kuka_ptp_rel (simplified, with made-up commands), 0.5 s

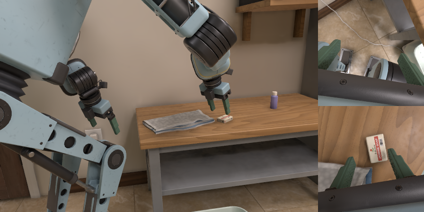R joints 56 42 -47 87 29 -62 50, 535 -339 512, 36 -8 -93, -22 -98 0, 63. L joints 53 3 -105 99 -1 -102 107, 182 -39 500, 36 9 -93, 7 -100 -7, 110. Torso joints 299. Camera -341 -722 822, 75 60 -29, 61 -79 -6

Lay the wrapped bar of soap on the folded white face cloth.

R: PTP_REL {A1 4.61, A2 -1.64, A3 -0.16, A4 -8.22, A5 8.84, A6 -2.34, A7 -8.72}
